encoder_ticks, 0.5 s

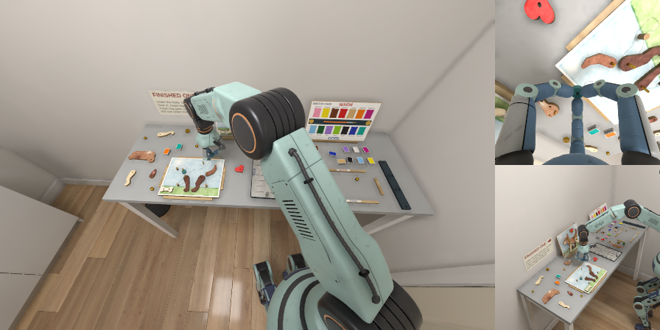R joints -24 44 68 -5 60 -69, 550 251 73, 0 0 -100, -9 100 0, 14, tips 0 -15 133, 13 7 133, -13 7 133. Torso joints 228. Base. Camera 46 195 665, 57 -12 -81, -21 -98 0
1776,2547,2819,1995,2729,1259,14,0,-15,133,13,7,133,-13,7,133,228,0,0,2048

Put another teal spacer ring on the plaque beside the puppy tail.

1731,2603,2745,1991,2748,1304,0,0,-13,132,10,5,130,-9,5,131,228,0,0,2048
